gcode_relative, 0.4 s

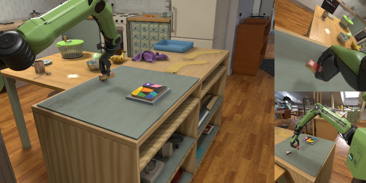R 547 -398 86, -14 -10 -99, 81 56 -17, 23, tips 15 27 124, 23 65 125, 6 66 125, -10 43 56. Base. Camera -695 -560 516, 92 0 -40, -2 -100 -3

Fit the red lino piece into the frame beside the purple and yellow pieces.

G91 G1 X45.5 Y-23.8 Z-0.1 A3.2 B-4.6 C-26.5 S8.6
